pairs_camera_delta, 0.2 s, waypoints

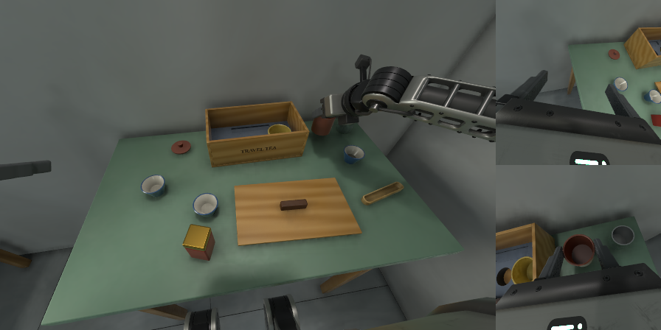R 226 -148 561, -11 -6 99, 99 -11 10, 57. L -416 -7 348, 18 -14 97, 97 17 -15, 110. Base. Head -9 49. Camera 417, 0 -66 -75

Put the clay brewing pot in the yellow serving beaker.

R: position x=-40 y=-45 z=-67 rotation rx=+0.1 ry=-0.1 rz=-0.1 grip=-8 | L: position x=+0 y=-1 z=+0 rotation rx=+0.8 ry=+0.3 rz=-0.3 | base forward=+0 left=+0 turn_left=+0.0
